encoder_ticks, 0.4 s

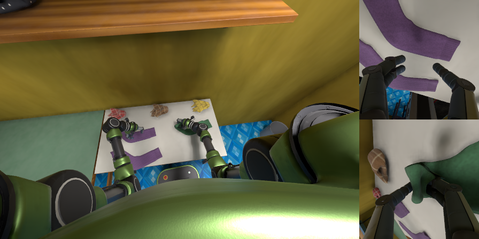R joints 1 -8 76 95 -44 71, 512 -92 32, 44 43 -79, -57 -55 -62, 13, tips 0 -16 145, 12 14 146, -12 14 146. L joints 14 -3 101 40 -95 97, 452 240 112, 0 0 -100, 27 -96 0, 56, tips 0 37 145, 12 -36 146, -12 -36 146. Torso joints 740. Base. Head -11 63. Camera 95 -12 945, 45 -9 -89, -19 -98 0
2061,1961,2913,3132,1543,2858,13,0,-16,145,12,14,146,-12,14,146,2207,2014,3197,2507,964,3147,56,0,37,145,12,-36,146,-12,-36,146,740,0,0,2048,1923,2764

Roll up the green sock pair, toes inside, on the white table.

2026,1954,3011,2820,1580,3156,52,0,-34,145,12,37,147,-12,37,147,2207,2014,3197,2507,965,3147,56,0,38,145,12,-36,146,-12,-36,147,740,0,0,2048,1922,2764
